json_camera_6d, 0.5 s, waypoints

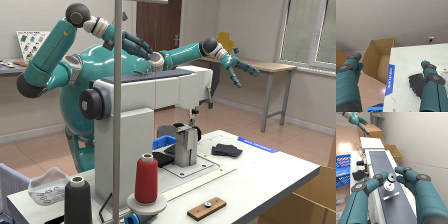R -72 -186 1052, 83 44 34, 38 -2 -92, 14, tips 0 -16 145, 12 14 147, -12 17 147. L 356 -149 1464, 68 69 -26, -67 43 -61, 126, tips 0 75 145, 12 -74 147, -12 -74 147. Base. Camera 586, 6 -96 -29
{"right": {"position": [-0.072, -0.186, 1.052], "rotation": [0.395, -0.900, 0.184, 0.385, -0.019, -0.923], "gripper": 0.014, "thumb": [0.000, -0.016, 0.145], "index": [0.012, 0.014, 0.147], "middle": [-0.012, 0.017, 0.147]}, "left": {"position": [0.356, -0.149, 1.464], "rotation": [0.315, -0.584, -0.748, -0.666, 0.426, -0.612], "gripper": 0.126, "thumb": [0.000, 0.075, 0.145], "index": [0.012, -0.074, 0.147], "middle": [-0.012, -0.074, 0.147]}, "base": [0.000, 0.000, 0.000]}

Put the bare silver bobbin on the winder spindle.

{"right": {"position": [-0.069, -0.161, 1.055], "rotation": [0.395, -0.900, 0.183, 0.384, -0.019, -0.923], "gripper": 0.000, "thumb": [0.000, -0.014, 0.145], "index": [0.012, 0.014, 0.147], "middle": [-0.012, 0.013, 0.146]}, "left": {"position": [0.356, -0.149, 1.464], "rotation": [0.315, -0.584, -0.748, -0.666, 0.426, -0.612], "gripper": 0.126, "thumb": [0.000, 0.075, 0.145], "index": [0.012, -0.074, 0.147], "middle": [-0.012, -0.074, 0.147]}, "base": [0.000, 0.000, 0.001]}
